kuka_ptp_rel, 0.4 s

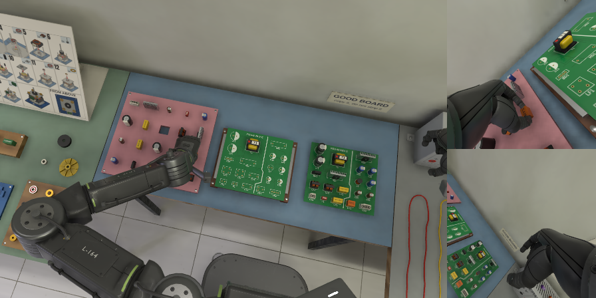R joints 153 59 -121 121 102 -69 44, 440 -199 356, 0 0 -100, 97 26 0, 29, tips 13 10 104, 12 68 105, 6 37 63, -8 34 56, -18 32 50. L joints 75 80 -99 129 37 -55 69, 439 296 34, 0 0 -100, -100 -1 0, 7, tips 13 -25 104, 13 -52 105, 5 -37 59, -8 -34 53, -18 -33 48. Torso joints 669. Base. Camera 152 145 1009, 31 7 -95, 22 -98 0

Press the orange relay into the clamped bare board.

L: PTP_REL {A1 3.72, A2 1.61, A3 3.45, A4 2.88, A5 8.22, A6 -2.21, A7 -7.40}
L: GRIP(0.0)
L: SET_middle({middle_x 0.1, middle_y -0.1, middle_z -2.8})
L: SET_ring({ring_x 0.0, ring_y 0.0, ring_z -1.3})
L: SET_little({little_x 0.5, little_y 0.0, little_z -1.5})
